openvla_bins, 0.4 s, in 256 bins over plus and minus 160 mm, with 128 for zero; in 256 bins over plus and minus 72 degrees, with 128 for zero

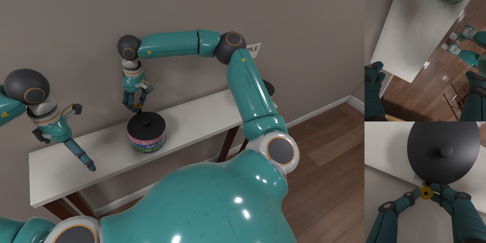R -170 -63 764, -6 66 74, -57 59 -57, 18, tips 0 -18 145, 12 17 146, -12 17 146. L -319 89 567, -6 67 74, 85 43 -32, 126, tips 0 88 137, 12 -87 138, -12 -87 138. Base. Camera 651, 6 -66 -75

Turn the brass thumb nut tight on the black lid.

128 128 128 128 130 131 6 128 134 124 128 124 126 128 124 126 128 128 128 128 128 128 255 128 128 128 128 128 128 128 128 128 128 128 128
